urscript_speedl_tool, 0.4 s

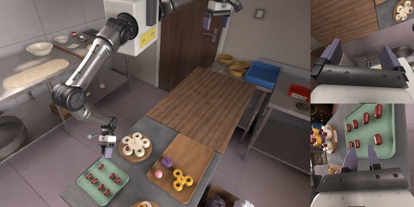R -239 859 590, -3 61 -79, -70 56 45, 28. L 296 278 930, -1 100 -2, -92 -2 -39, 94. Base. Camera 1740, 2 64 77, 100 -3 0

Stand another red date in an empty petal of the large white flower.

speedl(in_tool([0.032, 0.043, 0.052, -0.46, 0.49, -1.08]), a=5) # right
rq_move(180) # right
speedl(in_tool([0.000, 0.000, 0.000, 0.00, 0.00, 0.00]), a=5) # left
rq_move(0) # left
set_base([0.000, 0.000, 0.000])
